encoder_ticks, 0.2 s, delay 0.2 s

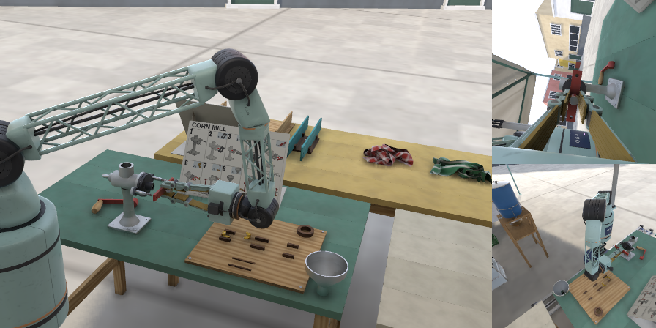R joints 54 69 101 37 98 -85, 470 -264 168, 0 100 0, 0 0 -100, 23. Torso joints 219. Base. Camera -891 -976 1010, 86 28 -43, 33 -94 5
2661,2836,3201,2465,3161,1086,23,219,0,0,2048

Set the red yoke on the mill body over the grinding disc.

2653,2834,3215,2472,3151,1080,0,219,0,0,2048
